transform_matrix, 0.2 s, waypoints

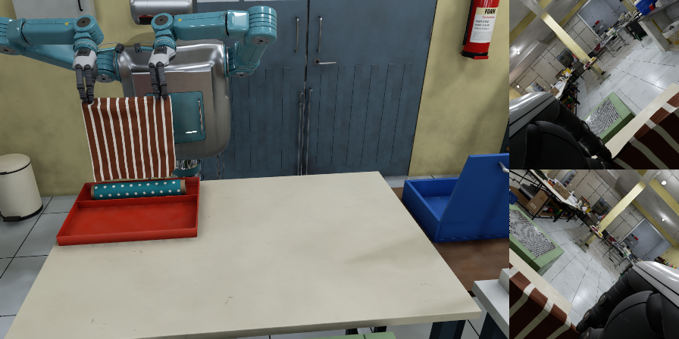R 464 -191 328, 34 0 -94, 94 1 34, 0, tips 12 40 124, 21 47 125, 5 51 126. L 463 -1 327, 34 0 -94, -94 0 -34, 0, tips 14 -39 125, 21 -52 126, 2 -49 125. Base. Camera 1627 174 685, -89 6 -46, 8 100 -2
right matrix: -0.005 0.939 0.343 0.464 1.000 0.006 -0.001 -0.191 -0.003 0.343 -0.939 0.328; gripper: 0.000; thumb: 0.012 0.040 0.124; index: 0.021 0.047 0.125; middle: 0.005 0.051 0.126
left matrix: 0.006 -0.941 0.339 0.463 -1.000 -0.005 0.005 -0.001 -0.003 -0.339 -0.941 0.327; gripper: 0.000; thumb: 0.014 -0.039 0.125; index: 0.021 -0.052 0.126; middle: 0.002 -0.049 0.125
base: 0.000 0.000 0.000

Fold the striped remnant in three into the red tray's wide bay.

right matrix: -0.006 0.939 0.343 0.472 1.000 0.006 -0.001 -0.191 -0.003 0.343 -0.939 0.320; thumb: 0.019 0.073 0.107; index: 0.018 0.028 0.113; middle: 0.005 0.039 0.119
left matrix: 0.006 -0.941 0.339 0.469 -1.000 -0.005 0.005 -0.002 -0.003 -0.339 -0.941 0.318; thumb: 0.019 -0.076 0.106; index: 0.018 -0.027 0.113; middle: 0.005 -0.037 0.118
